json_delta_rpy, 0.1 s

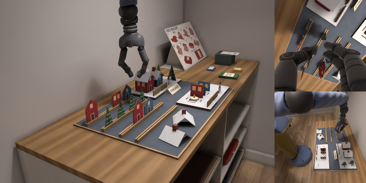R 858 -98 170, -6 -2 -100, -87 -48 7, 16, tips 0 -20 177, 15 19 178, -15 19 178. Base. Camera 197 791 513, 55 -75 -37, -81 -58 -4

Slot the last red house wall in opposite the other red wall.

{"arm": {"position": {"x": 11.8, "y": 11.9, "z": -6.0}, "rotation": {"roll": 0.1, "pitch": 0.0, "yaw": -3.7}}}
